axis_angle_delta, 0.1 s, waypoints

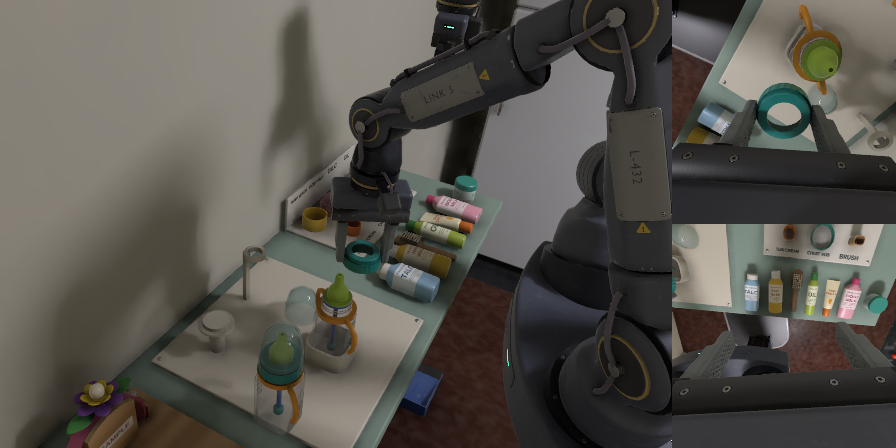R 376 -239 361, 0 0 -100, 0 -100 0, 110. L 425 23 168, 0 0 -100, 93 36 0, 57. Camera 315 700 676, 19 -81 -56, -96 -28 9

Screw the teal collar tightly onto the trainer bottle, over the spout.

right position: 0.1 0.0 -0.1; rotation: -0.73 -0.69 0.00 0.1
left position: 0.8 4.4 4.0; rotation: 0.01 0.01 1.00 19.0; gripper: 4.9
